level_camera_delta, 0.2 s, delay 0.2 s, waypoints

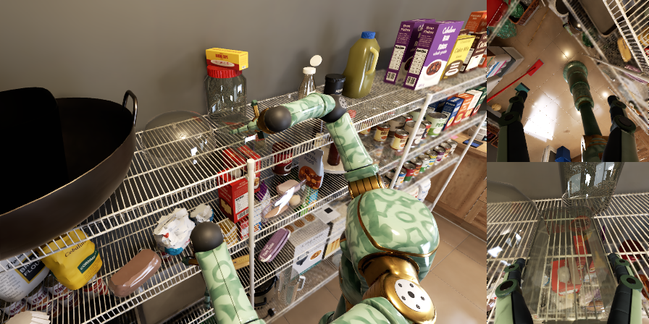R -1 346 678, -45 50 73, 85 0 52, 83, tips 0 -51 95, 0 48 96. L -83 578 316, 0 100 0, 24 0 97, 83, tips 0 50 96, 0 -49 97. Camera 2122, -1 57 82, 100 2 0

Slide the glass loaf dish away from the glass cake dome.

R537498488501500501491t500521505i500476505 L503499503500500500500
